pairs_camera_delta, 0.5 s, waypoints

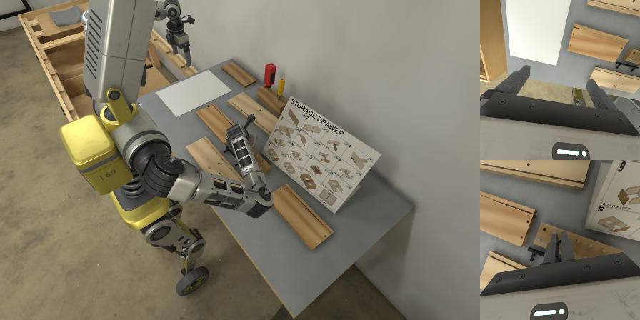R 32 -84 1198, 22 7 97, 93 29 -23, 6. L -260 -460 1198, 0 60 80, 60 64 -48, 110. Base. Camera 1001, 0 -60 -80

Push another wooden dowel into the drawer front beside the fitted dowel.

R: position x=-109 y=+41 z=-34 rotation rx=-0.4 ry=-14.5 rz=-19.3 grip=-6
